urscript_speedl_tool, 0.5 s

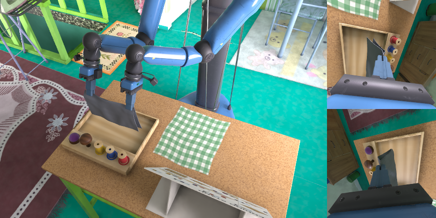R -354 849 815, -18 90 -39, 39 44 81, 3. L -174 849 728, -18 90 -39, -38 -43 -81, 2. Base. Camera 1056, -3 77 64, 100 4 0

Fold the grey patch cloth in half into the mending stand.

speedl(in_tool([-0.002, -0.101, 0.094, 0.00, 0.00, 0.00]), a=5) # right
rq_move(239) # right
speedl(in_tool([0.003, 0.101, 0.092, 0.00, 0.00, 0.00]), a=5) # left
rq_move(255) # left
set_base([0.000, 0.000, 0.000])
